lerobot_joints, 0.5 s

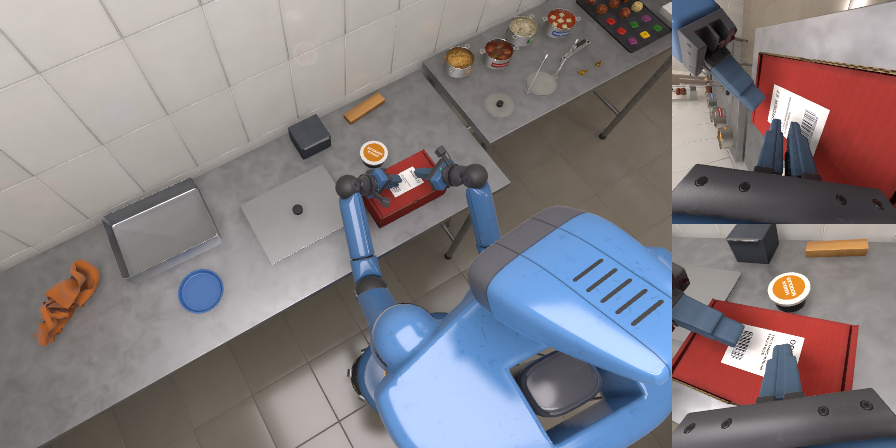R joints 4 7 122 24 -86 155, 575 -163 124, 65 36 -67, 48 -88 0, 0. L joints -13 28 86 52 -91 28, 586 -81 120, 4 -82 -57, -4 57 -82, 10. Torso joints 656. Base. Camera -3 386 1496, 36 -15 -92, -43 -90 -2
{"right_j1.pos": 4.4, "right_j2.pos": 6.8, "right_j3.pos": 122.1, "right_j4.pos": 24.0, "right_j5.pos": -86.5, "right_j6.pos": 155.0, "right_grip.pos": 0, "left_j1.pos": -13.0, "left_j2.pos": 27.7, "left_j3.pos": 85.7, "left_j4.pos": 51.9, "left_j5.pos": -91.1, "left_j6.pos": 28.4, "left_grip.pos": 10, "t1.pos": 656.1, "forward.pos": 0.0, "left.pos": 0.0, "turn_left.pos": 0.0}

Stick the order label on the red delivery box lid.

{"right_j1.pos": 3.1, "right_j2.pos": 6.8, "right_j3.pos": 116.3, "right_j4.pos": 23.3, "right_j5.pos": -80.5, "right_j6.pos": 153.6, "right_grip.pos": 0, "left_j1.pos": -17.0, "left_j2.pos": 29.2, "left_j3.pos": 80.9, "left_j4.pos": 47.7, "left_j5.pos": -87.2, "left_j6.pos": 28.3, "left_grip.pos": 0, "t1.pos": 656.1, "forward.pos": 0.0, "left.pos": -0.1, "turn_left.pos": 0.0}
